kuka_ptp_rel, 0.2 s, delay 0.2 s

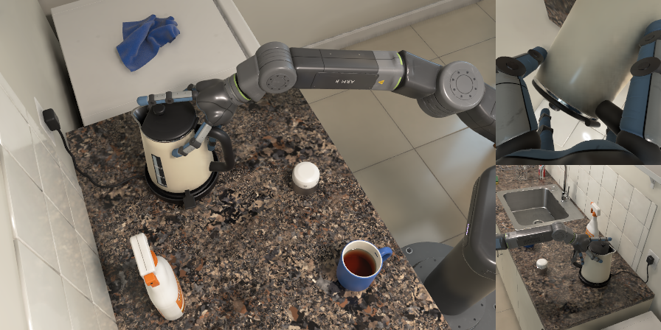R joints 7 64 74 37 118 -44 93, 828 248 187, 73 42 -54, -47 88 5, 119, tips 0 -69 147, 108 1 135, 7 66 146, -97 0 142. Camera 440 726 976, 22 -48 -85, -93 -38 -3

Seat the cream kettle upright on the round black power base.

GRIP(144.2)
SET_thumb({thumb_x 0.0, thumb_y -3.7, thumb_z -0.5})
SET_index({index_x 2.9, index_y -0.5, index_z -2.5})
SET_middle({middle_x -3.1, middle_y 5.3, middle_z 0.1})
SET_ring({ring_x -4.3, ring_y 0.0, ring_z -2.8})
